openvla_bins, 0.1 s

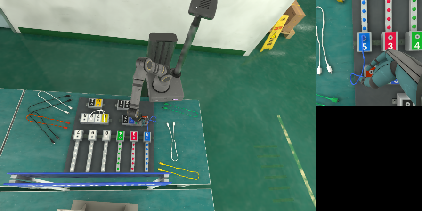R -86 114 1325, 59 -12 80, -44 78 44, 11, tips 13 22 104, 12 57 106, 6 36 62. Base. Camera 1366, 15 -46 -88

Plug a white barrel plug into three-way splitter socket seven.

133 128 129 125 134 115 36 128 128 128 128 128 128 128 128 128 128 128 128
